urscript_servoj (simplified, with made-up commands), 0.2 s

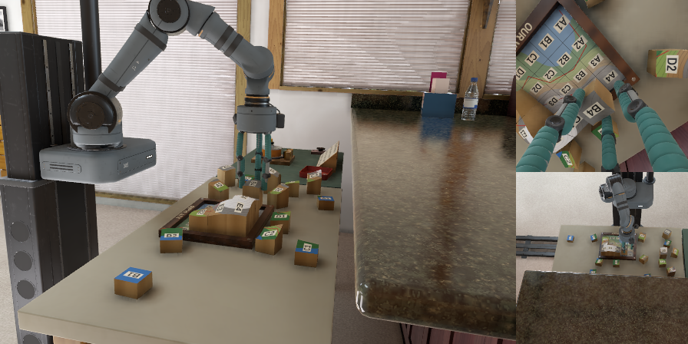R joints 55 -78 30 96 -17 63 6, 505 21 98, 0 0 -100, 0 100 0, 52. Torso joints 677. Base. Camera 726 -951 361, -21 95 -23, 97 22 4
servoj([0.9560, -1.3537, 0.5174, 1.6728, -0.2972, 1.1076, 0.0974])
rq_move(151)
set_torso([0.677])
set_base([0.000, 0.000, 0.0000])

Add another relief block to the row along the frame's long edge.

servoj([0.9665, -1.3559, 0.5289, 1.6826, -0.2903, 1.0814, 0.0974])
rq_move(229)
